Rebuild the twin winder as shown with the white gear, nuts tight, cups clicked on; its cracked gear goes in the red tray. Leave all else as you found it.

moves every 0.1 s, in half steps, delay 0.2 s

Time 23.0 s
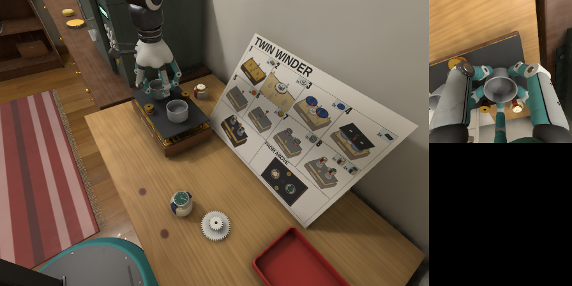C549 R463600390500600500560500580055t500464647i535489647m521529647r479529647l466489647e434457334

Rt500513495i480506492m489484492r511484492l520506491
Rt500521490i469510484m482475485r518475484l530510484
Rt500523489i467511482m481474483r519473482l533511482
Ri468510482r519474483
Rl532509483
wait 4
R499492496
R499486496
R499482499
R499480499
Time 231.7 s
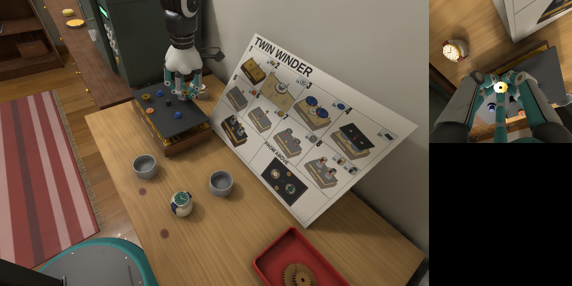C549 R484602387500600500424500435019t500483646i516494647m511515646r490515646l483495646e445462331

hold
R496502501
R496500501
R499498499
R499500499
Rt499510495i483505490l516508490
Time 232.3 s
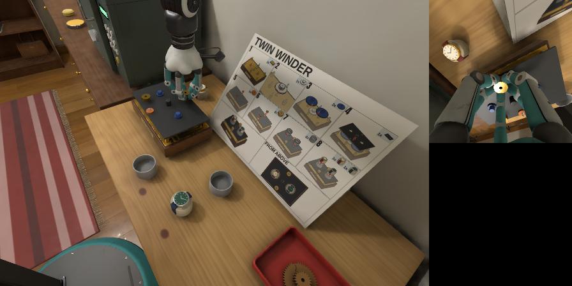C549 R484602387500600500424500434019t500483646i516495647m511515646r490515646l483495646e445463331

R499502499
hold
R499498501t499510495r511484489l517509489
R500498500
hold
R499500499
hold
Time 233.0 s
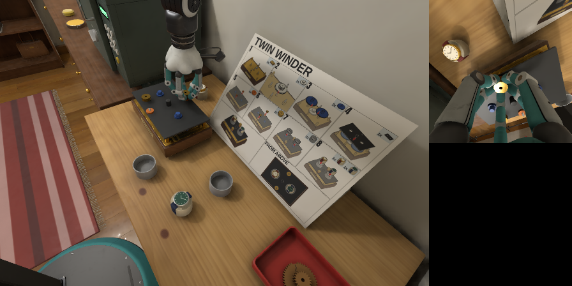C549 R484602387500600500425500434019t500484646i516495647m511515646r490515646l483495646e445463331

R500502497t499509495l516508490
R500502500
R501498501
R501498504
R501498504
R503494503t499509495i482504490m485488490l517509489
R503496500
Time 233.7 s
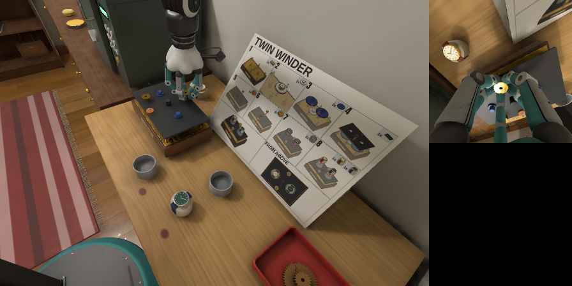C549 R484602387500600499424499434020t500484646i516496647m511516646r489515646l483495646e445463331

R501498499
R501498499t499509495r512483488l516508490
R501500499
hold
R501500501
R504500502
R506496500
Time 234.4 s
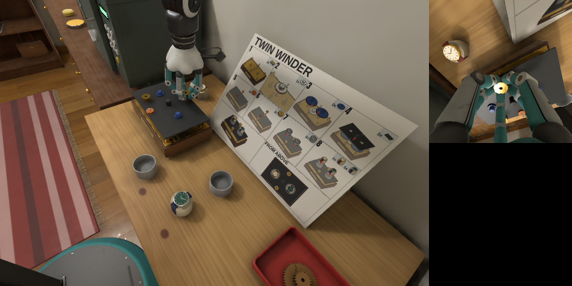C549 R484602387500600500425499434020t500484645i516496647m511516646r489516646l483495646e445463331

R501498499
R500498497
R500500497
hold
R500502497
